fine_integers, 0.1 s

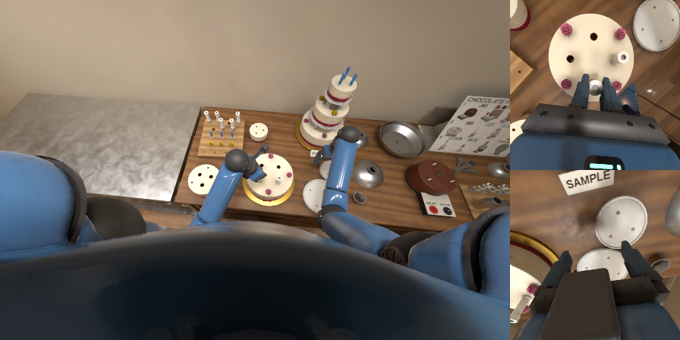R 515 -300 110, 0 0 -100, 0 -100 0, 94. L 394 12 187, 26 -34 -90, -79 -62 0, 23. Base. Camera 91 7 854, 42 5 -90, 11 -99 0
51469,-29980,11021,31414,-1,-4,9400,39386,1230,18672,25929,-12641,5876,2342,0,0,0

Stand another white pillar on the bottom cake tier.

51498,-29970,11021,31415,-1,-4,9400,39404,1226,18544,25930,-12641,5873,1804,1,13,2
